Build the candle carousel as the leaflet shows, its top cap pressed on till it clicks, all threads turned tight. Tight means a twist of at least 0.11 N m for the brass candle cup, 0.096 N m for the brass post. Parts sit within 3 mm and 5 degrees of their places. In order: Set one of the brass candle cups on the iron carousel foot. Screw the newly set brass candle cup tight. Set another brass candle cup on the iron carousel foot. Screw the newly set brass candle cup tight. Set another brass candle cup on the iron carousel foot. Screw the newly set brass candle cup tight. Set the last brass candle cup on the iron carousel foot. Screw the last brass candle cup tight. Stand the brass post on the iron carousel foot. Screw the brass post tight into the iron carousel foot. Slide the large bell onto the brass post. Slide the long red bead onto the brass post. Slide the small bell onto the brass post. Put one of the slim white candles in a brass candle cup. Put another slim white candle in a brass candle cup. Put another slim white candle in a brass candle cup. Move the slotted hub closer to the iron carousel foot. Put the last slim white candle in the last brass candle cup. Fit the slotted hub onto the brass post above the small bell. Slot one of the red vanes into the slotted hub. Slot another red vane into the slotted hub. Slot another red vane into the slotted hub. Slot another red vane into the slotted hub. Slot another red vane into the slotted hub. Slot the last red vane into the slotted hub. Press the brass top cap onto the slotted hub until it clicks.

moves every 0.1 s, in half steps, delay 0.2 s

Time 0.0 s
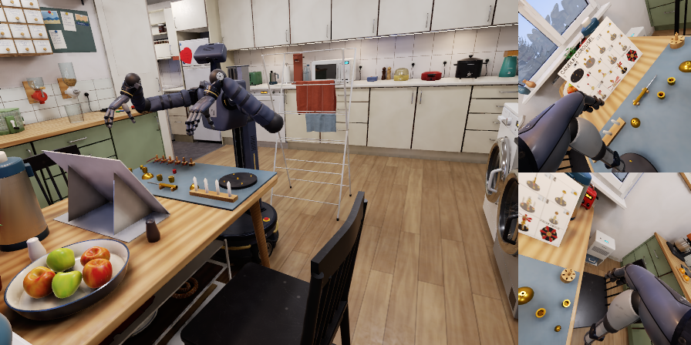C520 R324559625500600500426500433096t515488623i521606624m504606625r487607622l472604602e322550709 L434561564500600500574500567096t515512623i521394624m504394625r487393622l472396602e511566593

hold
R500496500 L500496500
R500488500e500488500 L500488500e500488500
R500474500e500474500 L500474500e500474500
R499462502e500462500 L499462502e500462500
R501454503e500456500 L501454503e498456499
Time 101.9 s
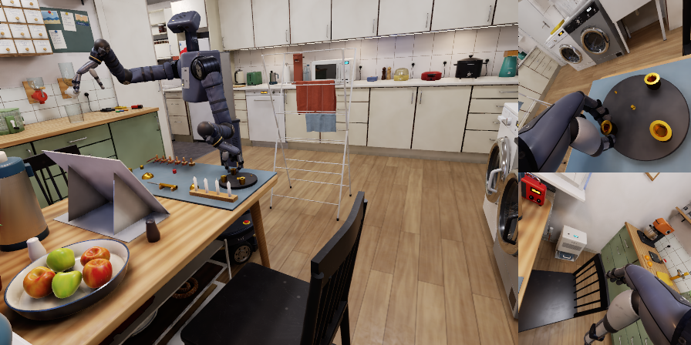C520 R282516651500600500415500447096t515488623i521606624m504606625r487607622l472604602e294508734 L462613578500600500401500489021t515473624i524438625m506438626r490460566l478461559e448584653

L501500498500578500500t501491498i499506498m500504499r500500497l501500497
L502500501500610500500t501490498r500500497l500500498e607470582
L502500501500618500500t502489497m500504498r500500497l500500498
L500500500499620502500t501487497i499507498m500504498r500500497l500500498e630430575
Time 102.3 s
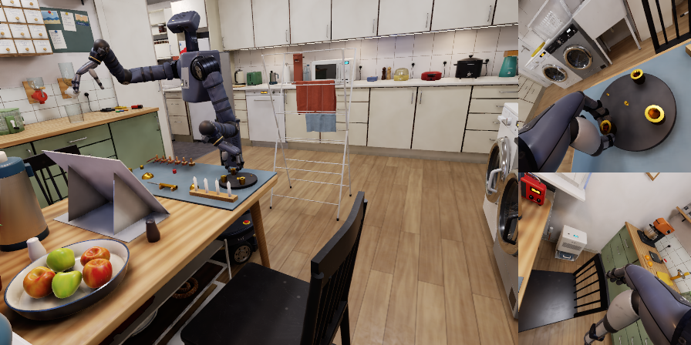C520 R282517651500600500415500447096t515488623i521606624m504606625r487607622l472604602e294508734 L462614578500600500403500525019t514472624i524438626m506438625r490460562l479460556e455583659

L500500500499620502500t501486496i498508498m500504498l500499498
R500500500 L500500500499622502500r500499497l500499498
L500500500499620502500l500499498e641362498
L500498500499604502500i499509497m500505498
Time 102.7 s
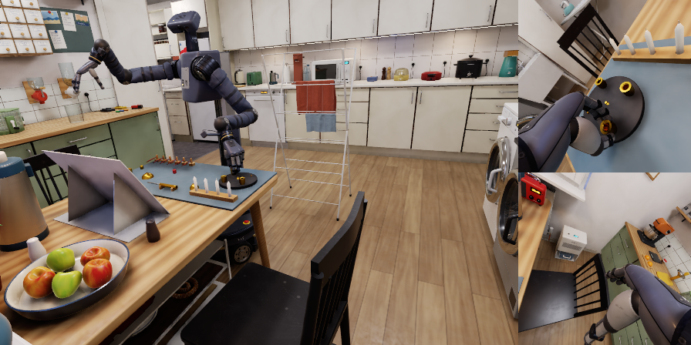C520 R282517651500600500415500447096t515488623i521606624m504606625r487607622l472604602e294508734 L462614578501600500457500590019t515471624i524438626m506438625r491460559l479459553e481570673

L500500500499582502500r499499499l500499499
L499500502501568503500e557404451
L501500503502562501500e527446467
L501500503500560500500r500498499e509480480
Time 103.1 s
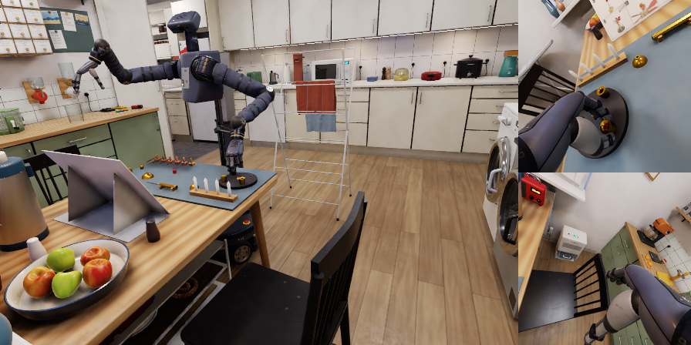C520 R282516651500600500415500447096t515488623i521606624m504606625r487607622l472604602e294508734 L462614578501600500526500596019t515471624i524438626m506438625r490459557l478458551e506543668

L502500501500562500500e503494481
L502500501502562501500e501498473
L502500501502564501500e492520477
R501500498 L502500501500576500500e474556481
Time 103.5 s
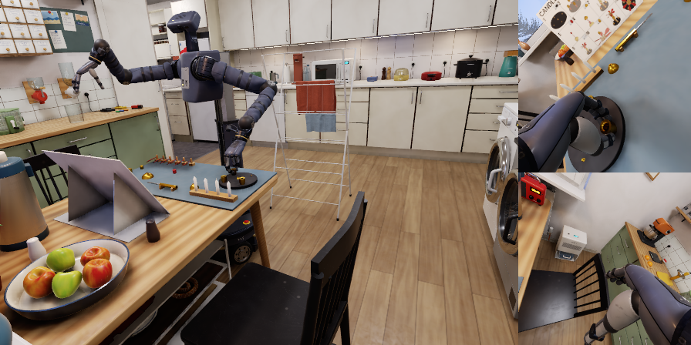C520 R282517651500600500415500447096t515488623i521606624m504606625r487607622l472604602e294508734 L462614578501600500570500571019t515471624i524438626m506437625r490457556l478458551e510535661

L502500501500588500500e457578470
L502500501502600501500e454570443
L502500501502610501500t500492498i499508498m500503499
L502498501502594501500t500496499i499504499m500502500
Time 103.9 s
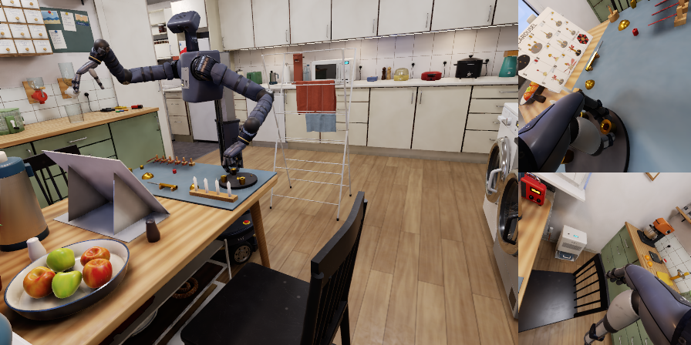C520 R282517650500600500415500447096t515488623i521606624m504606625r487607622l472604602e294508734 L462614578500600499596500527019t515471624i524437626m506437625r490457556l478458551e505545657

Lt500499500i500501500m500501500
R501498503 L501500503501488498500t500501500i500499500m500499500
L501500503499430497500t500502500i500498500m500498500
R500498504 L501500503498394499500t500503500i500496500m500496500
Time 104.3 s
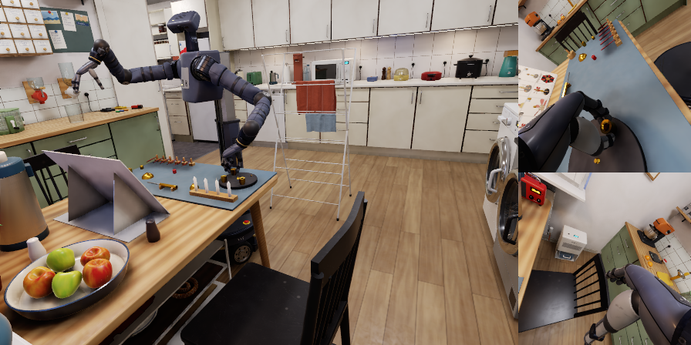C520 R282517650500600500415500447096t515488623i521606624m504606625r487607622l472604602e294508734 L462614578499600500597501477021t515472624i524436626m506437626r490457556l478458551e501547642

L502500501500382500500t501504500i500493500m500495500r500501502l500501501e487532614
L500498500499382502500m500495499r500502504l501502503e467544610
L497498498497382501500t500502500i499497499m500497499r500503505l501502506e446556601
L497498498498384499500m500499500r500501506e420570586
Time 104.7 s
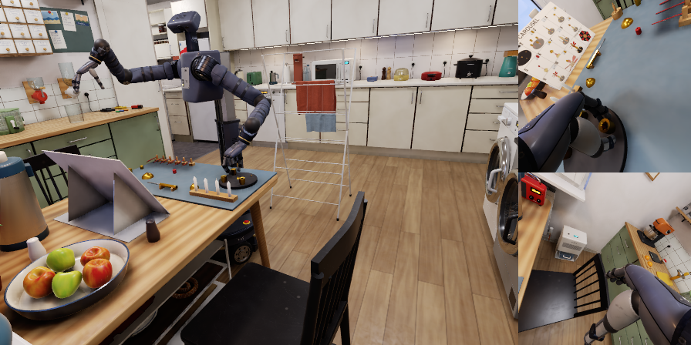C520 R282516651500600500415500447096t515488623i521606624m504606625r487607622l472604602e294508734 L462614578501600501587499549030t515476624i524431626m506431626r490458557l478459552e500552660

L497496498498384499500
L499498497497386501500r500499503l500500502e363594545
L498498499498388499500r500500502l500500502e374578521
L498498499499388497500r500500502e413550493
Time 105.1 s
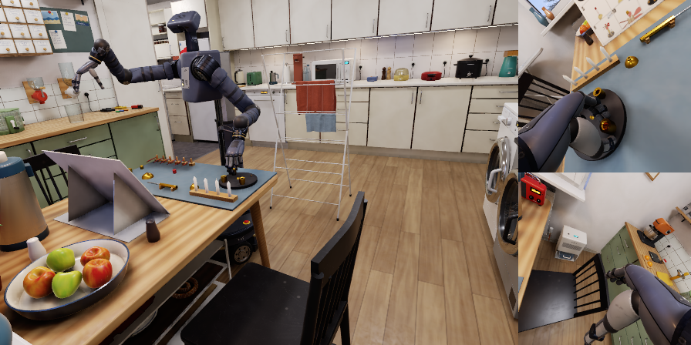C520 R282516651500600500415500447096t515488623i521606624m504606625r487607622l472604602e294508734 L462614578500600501522499598033t515477624i523429625m506429625r490459563l479460557e485566678

L498498499499386497500e449532467
L499498497498382499500l500501501e477522439
L500496496498380499500e494516412
L502496497499378497500t500496500i500503500m500504500r500501501e465522403
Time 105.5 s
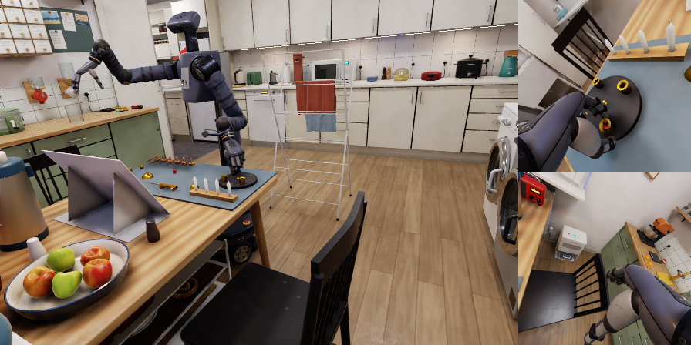C520 R281517651500600500415500447096t515488623i521606624m504606625r487607622l472604602e294508734 L462614579499600501444499583033t515477624i523429625m506429625r490459565l479460559e466578678

L502498497499378497500i500504500m500505500
L497498498501388498500t500496500m500505500e402526409
L496496500501428498500t501501500i500504500m500505500
Li500504500m500505500
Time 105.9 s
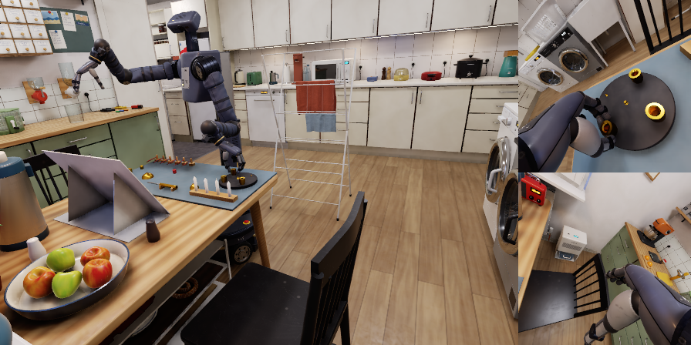C520 R282516651500600500415500447096t515488623i521606624m504606625r487607622l472604602e294508734 L462614578499600499400499510027t514475624i523432625m506433625r490460566l478461560e456583661

Li500504500m500505500
L500500500500508500500i500504500m500500499
L498500499500548500500i500504500
L499500497500592500500t500499500i501500500m500501500e586480571
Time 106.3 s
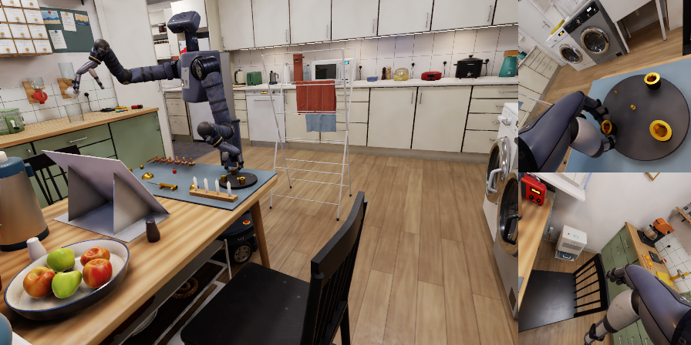C520 R282516651500600500415500447096t515488623i521606624m504606625r487607622l472604602e294508734 L462614578500600500400500491023t515476624i523437625m506438626r490460567l478461560e449584654

L500498500500616500500t500494499i500501499m500505499r500500499l500500499
L501498503500620500500t501489498i499504498m500507498r500500497l501500497e625444583
L499500502499620502500t501486497i499506498m500508497
R500500500 L498500499499622502500r500500497l501499497e638400549
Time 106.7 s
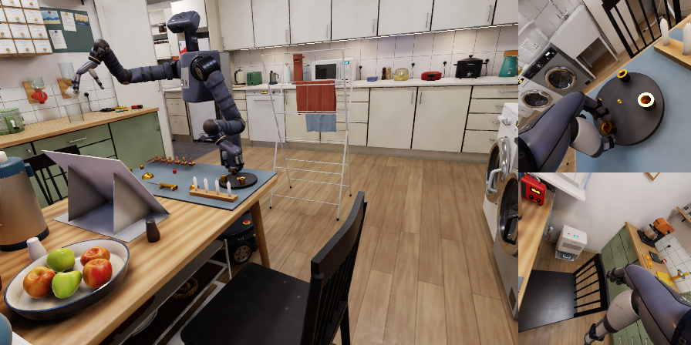C520 R282517651500600500415500447096t515488623i521606624m504606625r487607622l472604602e294508734 L462614578501600501415500553020t515473624i524437625m506439625r490460566l478461559e464580665

L498498499499622502500t499488497i499507498r500500497l501499497
L497498501499616502500m499507497r500500497
L499498502499596502500r500500497l500500498
L499498502501574503500r500500497l500500498
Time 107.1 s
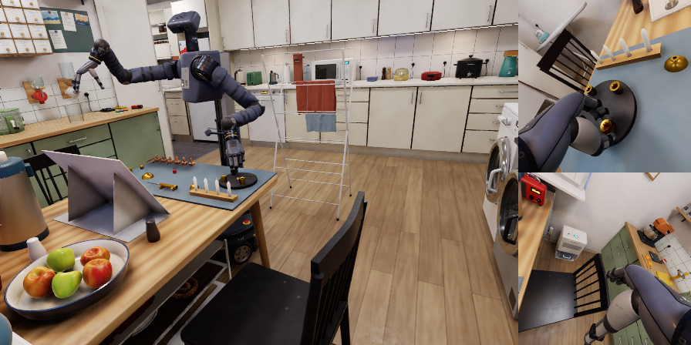C520 R282516651500600500415500447096t515488623i521606624m504606625r487607622l472604602e294508734 L462614578501600500487500599018t516471624i524438625m507439625r490460562l479460555e492561674

L499500502501564503500e549416454
L499500502501562503500m500508497r500499498l500499498e520460472
L501500503499562502500e505488482
L501500503500562500500e503494479
